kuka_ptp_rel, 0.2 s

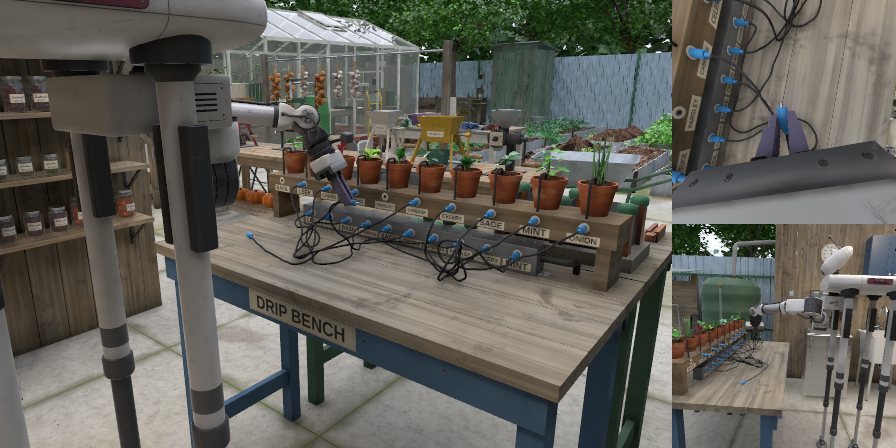R joints -80 108 89 117 -124 -58 38, 687 52 160, 19 -45 -87, -92 -39 0, 12. Torso joints 619. Base. Camera -272 -782 438, 71 65 -26, 67 -74 -1

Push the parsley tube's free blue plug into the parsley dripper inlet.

PTP_REL {A1 0.44, A2 0.39, A3 -0.22, A4 1.41, A5 9.76, A6 4.46, A7 -21.63}
GRIP(0.2)
